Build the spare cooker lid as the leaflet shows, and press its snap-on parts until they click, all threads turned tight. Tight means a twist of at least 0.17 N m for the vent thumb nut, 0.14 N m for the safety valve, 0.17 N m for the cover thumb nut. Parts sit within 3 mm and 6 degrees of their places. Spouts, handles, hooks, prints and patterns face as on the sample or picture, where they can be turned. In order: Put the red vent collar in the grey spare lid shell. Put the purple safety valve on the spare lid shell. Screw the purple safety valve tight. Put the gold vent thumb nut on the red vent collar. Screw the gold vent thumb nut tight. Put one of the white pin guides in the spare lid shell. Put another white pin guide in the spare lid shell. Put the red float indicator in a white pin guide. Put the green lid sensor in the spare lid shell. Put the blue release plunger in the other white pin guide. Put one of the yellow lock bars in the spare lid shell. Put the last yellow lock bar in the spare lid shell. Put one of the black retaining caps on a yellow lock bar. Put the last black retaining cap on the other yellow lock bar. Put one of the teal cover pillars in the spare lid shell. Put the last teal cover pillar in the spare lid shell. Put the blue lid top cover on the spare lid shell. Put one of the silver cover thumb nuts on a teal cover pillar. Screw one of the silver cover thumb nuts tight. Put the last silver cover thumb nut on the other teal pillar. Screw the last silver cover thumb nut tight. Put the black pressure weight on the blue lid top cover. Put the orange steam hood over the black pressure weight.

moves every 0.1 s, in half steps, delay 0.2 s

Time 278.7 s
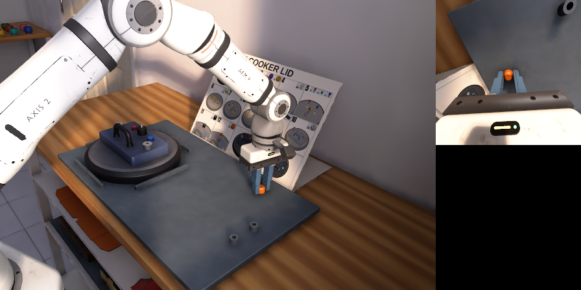C529 R534635435500600500414500449021e472523390

R462458519
R434452532500498500500
R409450546
R397452553
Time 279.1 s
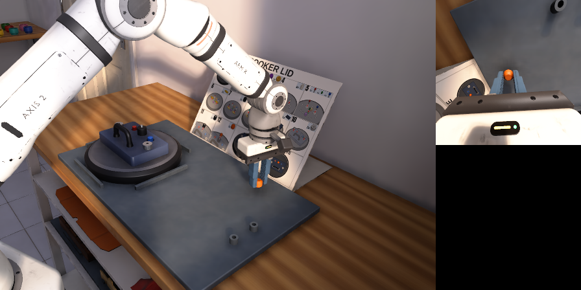C529 R529629438500600500414500449021e466516390

R391456558501498502500
R388460557501496502500
R388464557
R388466557498498501500
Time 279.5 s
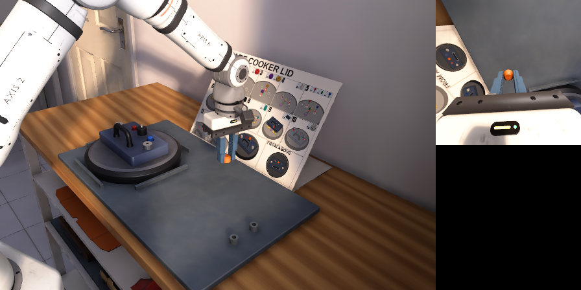C529 R506619449500600500415500448021e451507392

R388468557
R389470559501498502500
R389474559501496502500
R392478556
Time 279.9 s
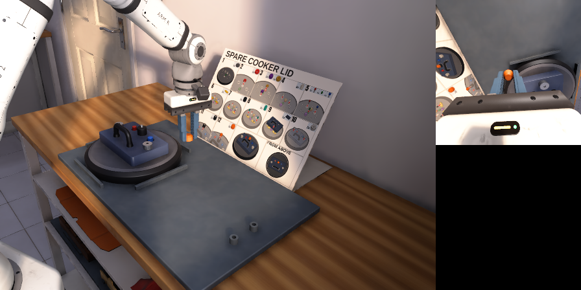C529 R481611462501600499416500446021e438503395

R405486549
R422494539
R448504527
R472510516
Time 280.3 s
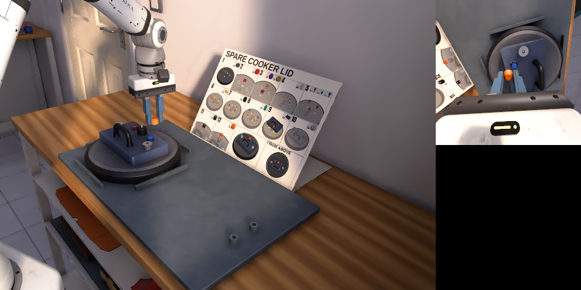C529 R459607473501600500416500445021e429502398

R489512506
R498508501
R500504500
hold
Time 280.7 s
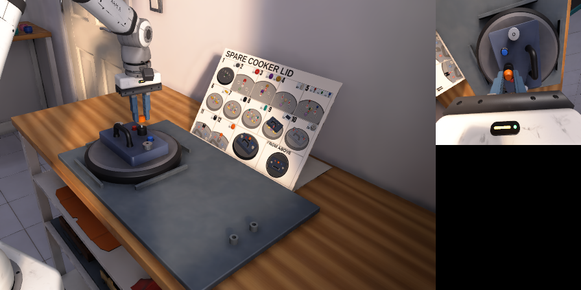C529 R454609477500600500416500445021e427503400

hold
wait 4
R500508497
R500516497
R500518500
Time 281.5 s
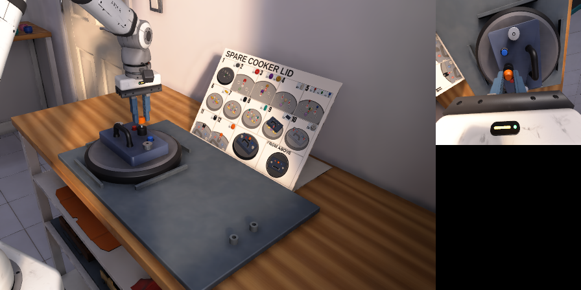C529 R454610477500600500416500445021e427504400

R500518500
R499518498
R500518500
R500520497
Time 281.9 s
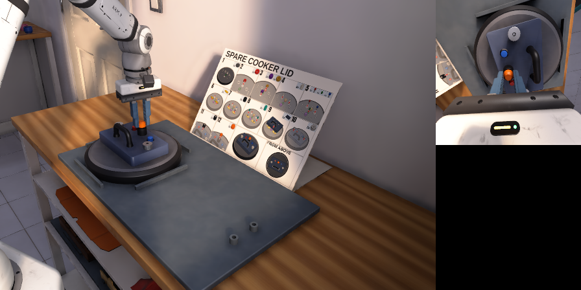C529 R454614476500600500416500445021e428505402

R500526497
R500528497
hold
hold
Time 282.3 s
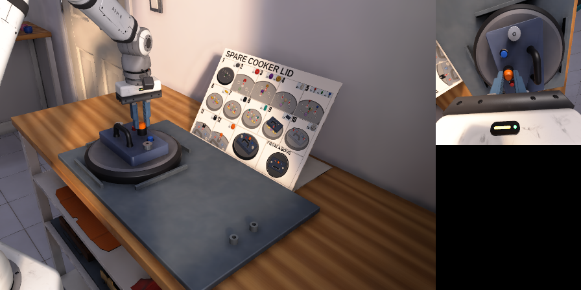C529 R454614476500600501416501445021e428505402

R500520497
R500512497
R500504497
R500498497
R500496497
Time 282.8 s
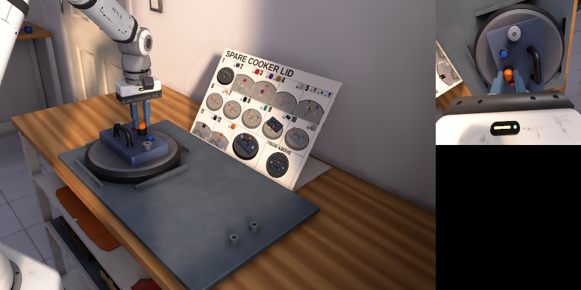C529 R454614476500600501416500445021e428505402

hold
hold
R500496497500498500510
R500496497500498500508
hold
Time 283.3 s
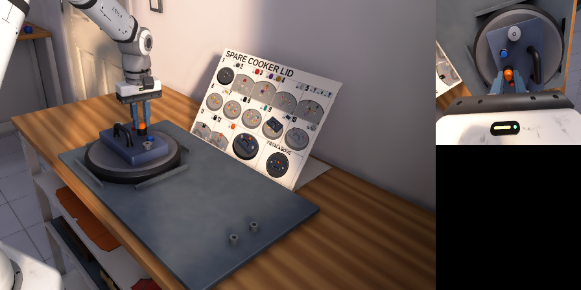C529 R454614476500600501417500445021e428504402

hold
hold
hold
hold
hold
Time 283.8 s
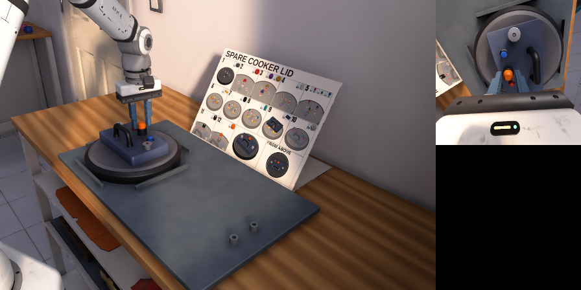C529 R454613476500600500417500444029e428504401

R498488501
R498472501500500500540
R494448495500500500540
R488426487500500500540
R477408480500500500540
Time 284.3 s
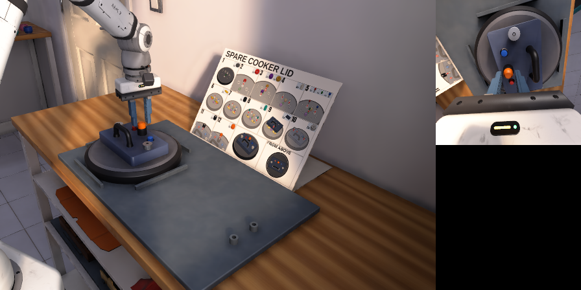C529 R453609476500600500417500444035e427502399

R472404476498500501540
R474416475498500501540
R477434480500500500540
R484458485500500500535
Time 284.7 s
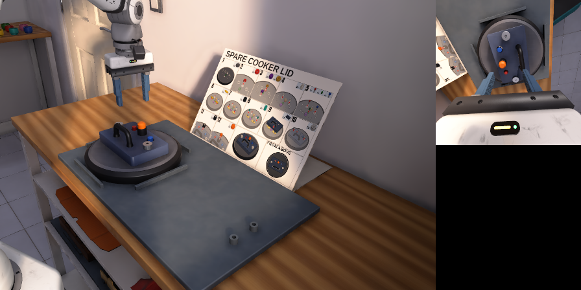C529 R448590472500600500417500445071e422495388

R488476491
R495490496
hold
hold
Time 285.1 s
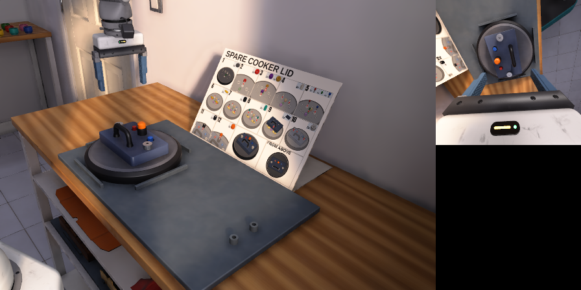C529 R445581469500600500417500445107e420493384

hold
hold
hold
hold
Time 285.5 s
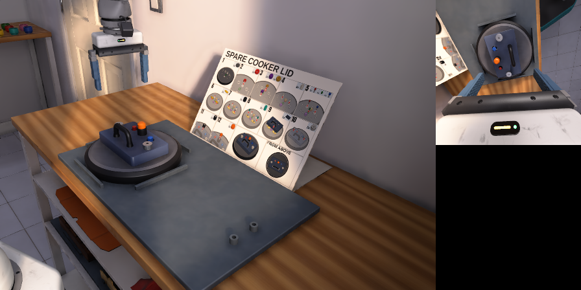C529 R445581469500600500417500445110e420493384

hold
hold
hold
hold
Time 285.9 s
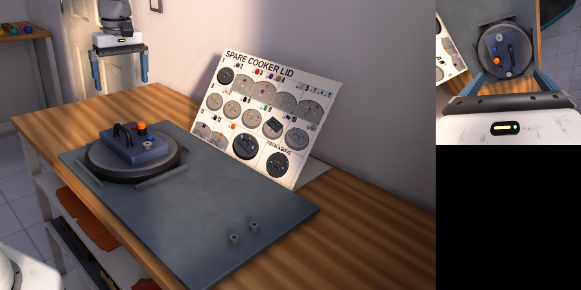C529 R445581469500600500417500445110e420493384

done
